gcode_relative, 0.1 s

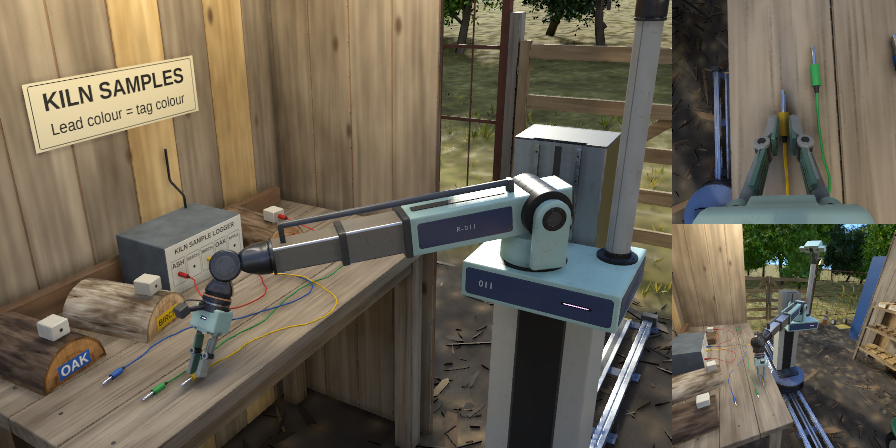R 650 -511 892, 50 -1 -86, -1 -100 0, 13. Base. Camera 1427 409 1680, -76 -53 -37, -56 83 -4

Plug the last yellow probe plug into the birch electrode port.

G91 G1 X-3.4 Y-3.0 Z11.4 A0.0 B0.0 C-3.6 S0.0
